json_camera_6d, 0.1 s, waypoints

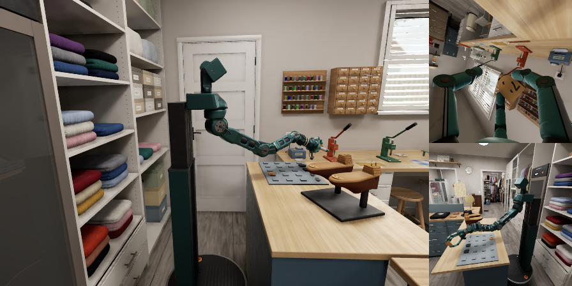R 743 33 1535, 80 19 57, -48 -38 79, 58, tips 0 -46 152, 28 16 153, -28 16 153. Base. Camera 1433, -2 -98 -21
{"arm": {"position": [0.743, 0.033, 1.535], "rotation": [-0.371, 0.905, 0.209, -0.478, -0.379, 0.792], "gripper": 0.058, "thumb": [0.000, -0.046, 0.152], "index": [0.028, 0.016, 0.153], "middle": [-0.028, 0.016, 0.153]}, "base": [0.000, 0.000, 0.000]}

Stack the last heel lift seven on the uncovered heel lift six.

{"arm": {"position": [0.773, 0.007, 1.472], "rotation": [-0.316, 0.712, 0.627, -0.338, -0.702, 0.627], "gripper": 0.043, "thumb": [0.000, -0.046, 0.152], "index": [0.016, 0.009, 0.149], "middle": [-0.016, 0.009, 0.149]}, "base": [0.000, 0.000, 0.000]}
